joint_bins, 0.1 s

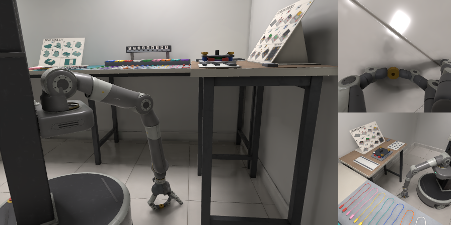R joints -4 105 0 66 -2 9 8, 526 32 3, 2 0 -100, 99 -11 2, 25, tips 0 -28 157, 30 118 163, 0 20 159, -30 117 163. Torso joints 415. Base. Camera -47 -997 909, 51 82 -26, 85 -53 -2

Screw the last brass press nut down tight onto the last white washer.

128 128 128 128 128 128 128 16 128 128 128 128 127 129 128 128 128 128 127 129 128 128 128 128
